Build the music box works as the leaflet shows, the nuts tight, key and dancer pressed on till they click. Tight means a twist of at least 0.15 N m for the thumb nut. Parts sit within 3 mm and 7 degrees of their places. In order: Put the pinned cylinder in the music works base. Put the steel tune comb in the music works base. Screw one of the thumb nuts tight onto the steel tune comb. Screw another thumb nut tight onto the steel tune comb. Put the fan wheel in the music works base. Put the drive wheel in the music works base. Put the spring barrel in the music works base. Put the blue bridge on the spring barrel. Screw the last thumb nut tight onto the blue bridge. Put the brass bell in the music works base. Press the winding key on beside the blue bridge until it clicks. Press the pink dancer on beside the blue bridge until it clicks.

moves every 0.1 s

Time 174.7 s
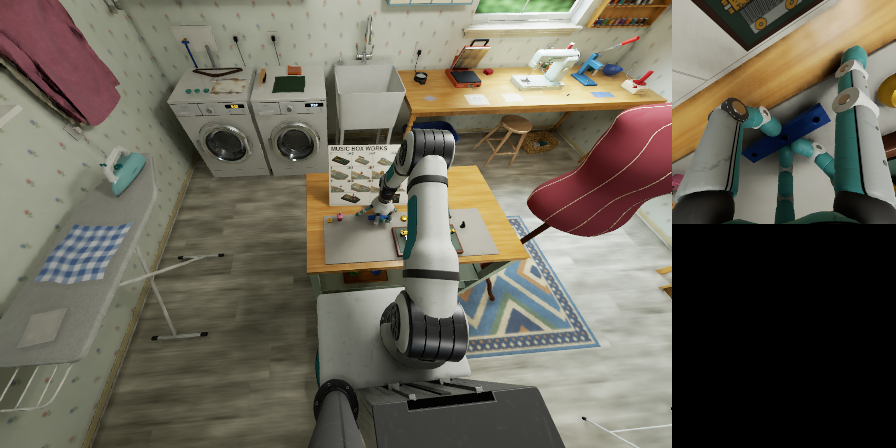C558 R555730404500600500515500401020t500481632i596469643m508515632r492516632l398467638e553583349

R518466495500501500500l503501502
R533468490r500489494l505501503
R546474486499502500500m500489493l506502504
R554482483499502500500l504501503
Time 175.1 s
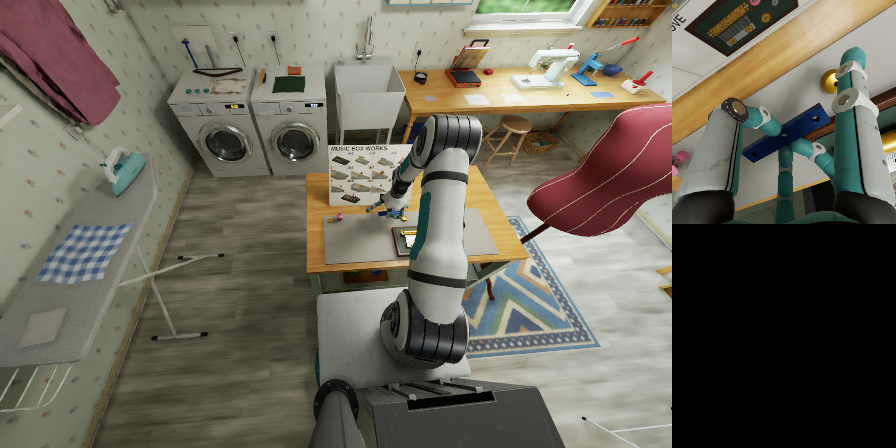C558 R568716400500600500514500401020t500481632i595469643m508515632r492515632l403469642e560572343

R557487482499502500500
R558491481500502500500
R558494481500503500500m501488493r499489494l497499498
R558497481
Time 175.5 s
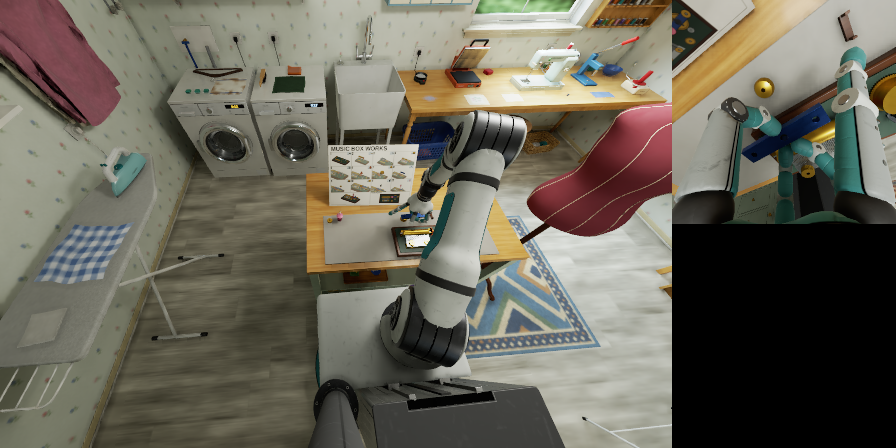C558 R592711391499600501510501401020t500481632i595469643m508515632r492515632l404469643e574567336

R558499482499502499500
R555501483499502499500
R548503484500502499500
R539504487500502500500
